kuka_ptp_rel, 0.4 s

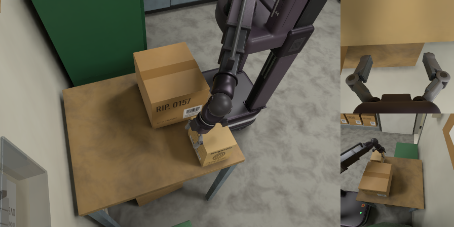R joints -55 103 88 -20 -76 57, 519 546 140, 41 0 -91, 0 100 0, 70. Torso joints 568. Camera 737 892 935, -19 -50 -85, -95 32 2

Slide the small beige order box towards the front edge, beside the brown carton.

PTP_REL {A1 0.05, A2 0.1, A3 0.2, A4 0.03, A5 0.00, A6 -0.04}
SET_torso({t1 40.5})
